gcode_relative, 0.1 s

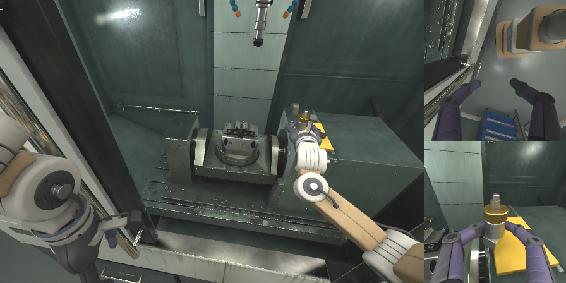R 554 -485 1236, 83 -54 -17, -55 -84 0, 28, tips 0 -23 145, 0 22 146. L 264 129 1234, 0 0 -100, -100 -2 0, 52, tips 0 35 146, 0 -34 147. Base. Head -15 40. Camera 98 -24 1628, 74 -20 -64, -26 -97 0

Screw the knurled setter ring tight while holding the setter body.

T1 G91 G1 X9.4 Y-12.2 Z-2.0 A-0.1 B0.1 C-4.1 S13.1
T2 G91 G1 X0.0 Y-0.4 Z0.0
